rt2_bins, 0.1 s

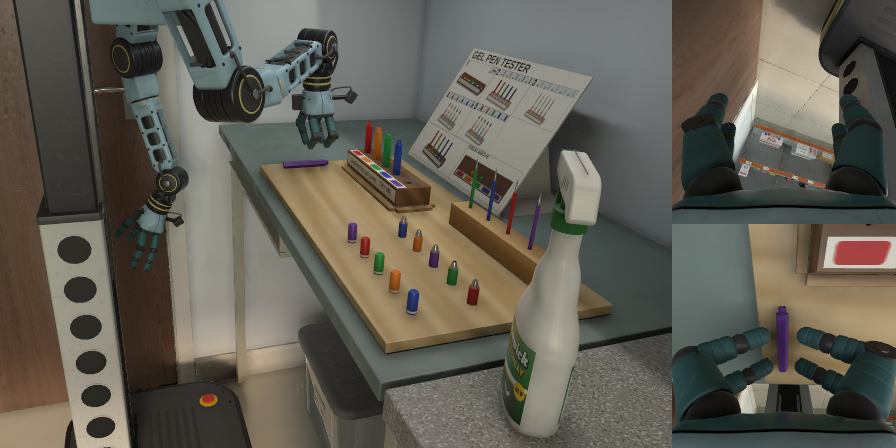R 389 24 967, 3 2 -100, 2 -100 -2, 22, tips 19 -19 109, 19 19 109, -19 19 109, -19 -19 109. L -20 285 642, -51 8 -86, 27 -93 -25, 112, tips 19 66 131, 19 -66 131, -19 -66 131, -19 66 131. Base. Camera 15 -1149 1323, 32 86 -40, 94 -32 5

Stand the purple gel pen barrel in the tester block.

0 128 128 128 128 128 128 206 128 128 128 128 128 128 128 128 128 128 128 128 128 128 128 128 128 128 0 128 128 128 128 128 128 128 128 128 128 128 128 128 128 128
